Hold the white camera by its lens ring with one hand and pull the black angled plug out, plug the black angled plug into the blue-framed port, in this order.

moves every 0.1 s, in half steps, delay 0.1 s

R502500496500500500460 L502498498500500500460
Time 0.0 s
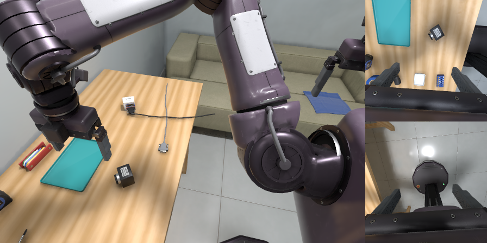C544 R597574347500600500598500479110e666508316 L445599322500600500598500479110e515515348

R500500502502512502460e502498498 L501500504500512500460e504496497
R495504507501530508460e509498491 L502502514500530502460e513492496
R493506511502546512460e516496488 L503502525499544504460e515500508
R492506515502558514460e520498486 L504502531499556504460
R490508519500564516460e521502493 L502504534498562504464
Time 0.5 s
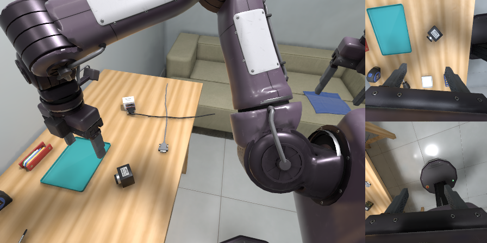C544 R595575350494600502588506454069e668507314 L445600327498600500589501455073e517515348

R488508519498564518473e523514509 L502506534498562504500
R488508517496564520500e527526524 L502506534498560504500e517502508
R490508517493564521500 L502504534498562504500e518500504
R490506517491564521500 L504502533496562503500
R490506517492564519500 L502504533496562503500
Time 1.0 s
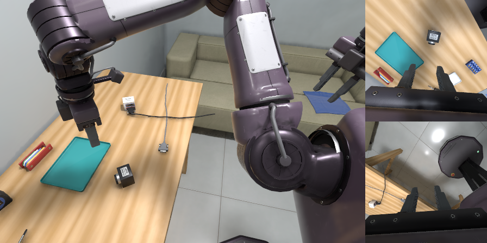C544 R592578355479598506543515411034e675512317 L445602337495600498547501412044e521518352

R488508519490564519500 L502506534496562501500
R488508519487564523500 L500506534496562501500e513508510
R488506517485562522500 L502504534494560503500e516500504
R490506517483560522500 L504502533494560503500
R490506517481560524500 L504504533494562503500
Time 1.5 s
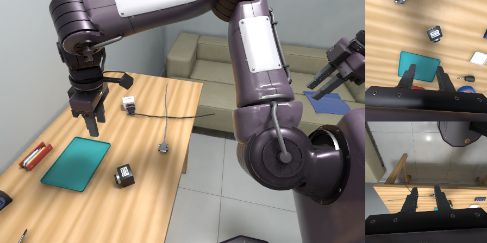C544 R588580361465593511482505402034e682521324 L445604347491600497490496401044e525521356

R490508519479560526500 L502506534494562501500
R488506519477560525500 L502504534494562501500
R488506517475558525500 L502504534492562501500e512502503
R490506515473556525500 L502504534492560501500e512502503
R490506515473556525500 L502504533492560503500e510516513
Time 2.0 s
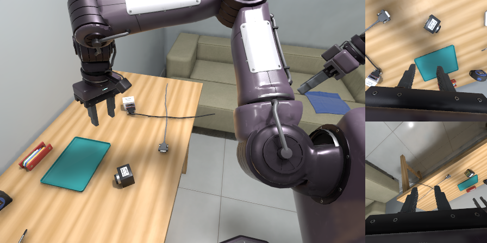C544 R584582367451586515434475429034e687532329 L445606358488599496436489424044e528525360

R490506519470554526500 L502504533492562503500
R490506519468554526500 L502504534490562501500
R490506517466552526500 L502504534490560501500e507512507
R488504517466550528500e513538506 L502506534490560501500e508504503
R490504517466550528500 L502504533490560501500e507512507
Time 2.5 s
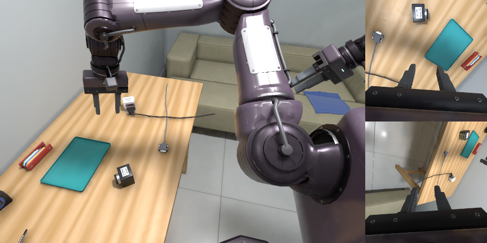C544 R581584373439577518421442482034e691543332 L445607368484599495405483474044e531529364

R490504517464548528500 L504502533488560500500e506522513
R490506517462546529500 L502504534488560500500e506524515
R490506519460546531500 L502506534488562500500e505512509
R490506517458544531500 L502504533488562500500e504504502
R490504515458542529500 L502502533488560500500
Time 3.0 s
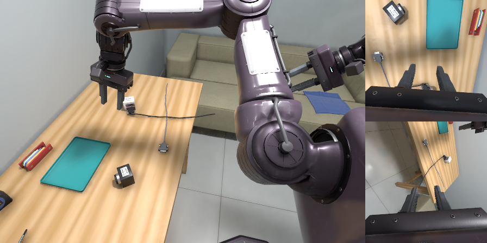C544 R577586378428566522444427539034e694555334 L445609378480598494408483534044e532533366

R490504517456540531500 L502502534486560500500
R490506519454540530500 L502504534484560500500
R492506519454538530500 L502506534484560500500e501512506
R490504517454536532500 L504506535486560500500e500504502
R490504515452534532500 L504502533486560500500e499514506
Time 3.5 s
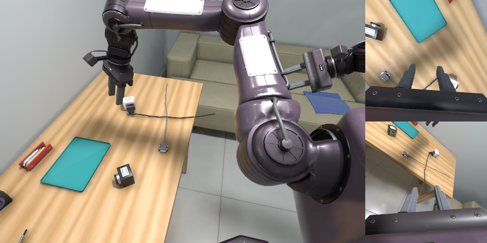C544 R574588384419554524488445582034e695568335 L445611388476597492442492581044e533538368

R492504515452532532500 L502502533484560500500e495524509
R492504517452530532500 L502504534482558500500e491512505
R490504519449528534500 L502506534482558498500e492508503
R490504517447526534500 L502502533484558498500e491514505
R492504515447526534500 L502504533482560500500e491520507
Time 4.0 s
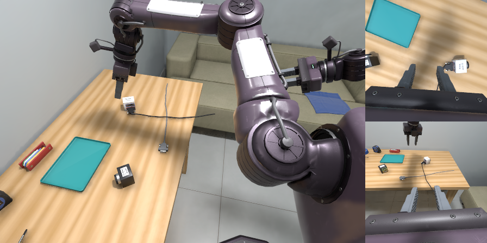C544 R571589390412540526526492596034e694581334 L446612399472596491496508600044e532541369

R492504517447524534500 L502504533482560500500e489516505
R492504517447520534500 L504504535482558498500e486512502
R490502517445518533500 L502504534480558499500e483516504
R492504517445518533500 L502504533480558499500e484510502
R492504515445516535500 L502504533480558497500e480512501
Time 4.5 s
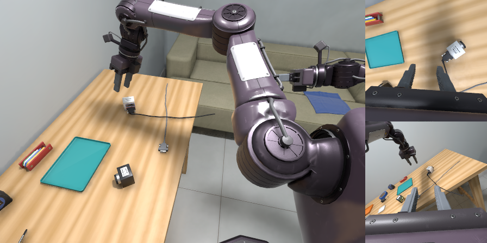C544 R568591395407525528537551578034e691595332 L446614409468594490550526583044e530545371

R492504515445514535500 L502502533480558497500e473520503
R492504517443510535500 L502504533478558499500e474514501
R492504517443508535500 L502504534478558499500e470512498
R492502515445508533500 L505506543482548498500e454514494
R494504515448506532500 L506510551488534498500e433520487
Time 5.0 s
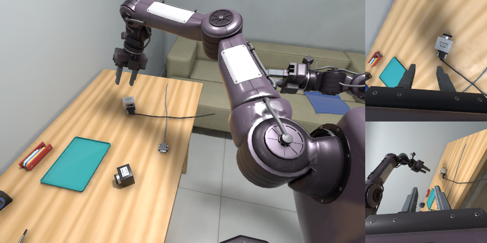C544 R566593400405510529519592533034e684607330 L446616419465593490585537537044e524548371

R494502513454502528500e463538493 L503508553494518499500e422522482
R495502509465500522500 L504506549498506502500e426528479
R498500504478502513500 L504500533
R502500500491502507500 L503496510502500500500
hold
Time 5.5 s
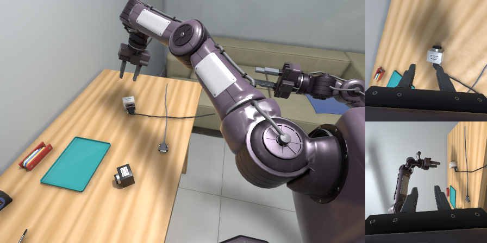C544 R564593404405500530500600500034e677616327 L446618432464593489589538525044e507553367

hold
hold
hold
hold
R503496494 L505498491
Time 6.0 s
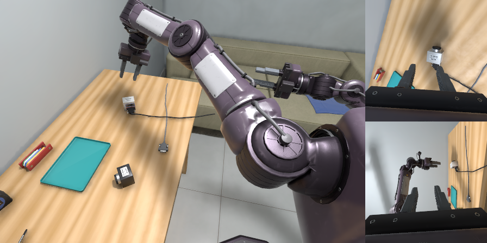C544 R564594404405500530500600500034e677616327 L446618432464593490589538525044e507553367

L505498489
L505496491
hold
R500498498
hold
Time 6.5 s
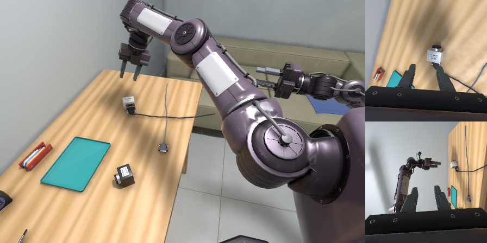C544 R564593403405500530500600500034e677617327 L447618432464593490589538525044e508553367

R501502496 L503504494
R502516496e498514504 L503516494e494524499
R502534498e498532504 L503532494e494540499
R502546498e498542504 L503546494e496550499
R500548498e496542501 L504548497e498550502
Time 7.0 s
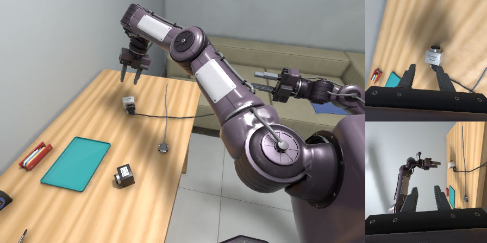C544 R564599403405500530500600500034e677620327 L446624432464593490589538525044e508557367

R502542496e496538501 L505542495e498546500
R502534496e498536504 L503534492e498540500
R502534496e497536506 L503534492e496542499
R502530498e497534508 L503528494e494540497
R502516498e497524510 L503516494e494528497
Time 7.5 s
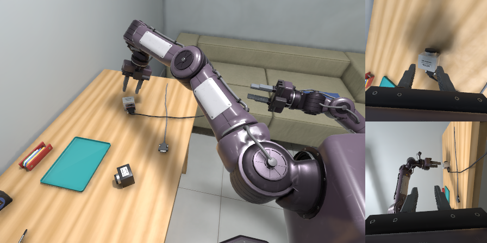C544 R564611403405500530500600500034e677632326 L447636431464593490589538525044e508569367

Re497508508
hold
hold
hold
L498512516502502498500
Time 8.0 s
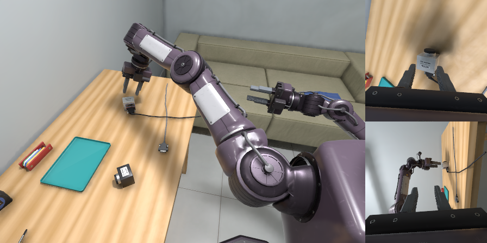C544 R564612403405500530500600500034e677635327 L447637431464593490589538525044e508572367

L492522533
L484532528502500498500
L485536520
L487536506502500500500e499530504
L489534495e502520502
